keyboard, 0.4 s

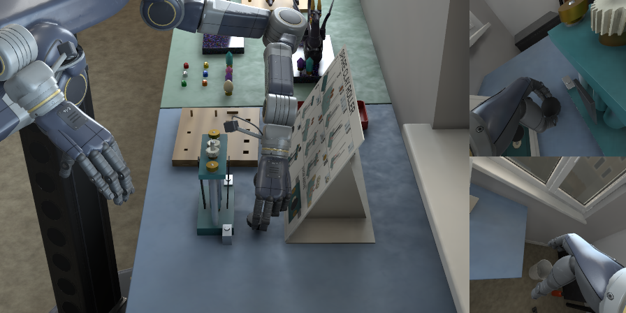R -238 714 992, 0 100 0, 90 0 -44, 96, tips 15 -12 123, 21 106 124, 4 106 125, -13 107 122, -28 104 102. L 22 1070 1336, -17 98 0, 0 0 100, 39, tips 15 -21 124, 24 -74 125, 6 -74 125, -10 -40 63, -21 -39 57. Base. Camera 1100, -2 56 83, 100 3 0

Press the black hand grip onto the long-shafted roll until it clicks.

L> r46 w1 x16 thumb 0 -1 0 index 0 3 -1 middle 0 2 -1 ring 0 0 -4 little 1 0 -2
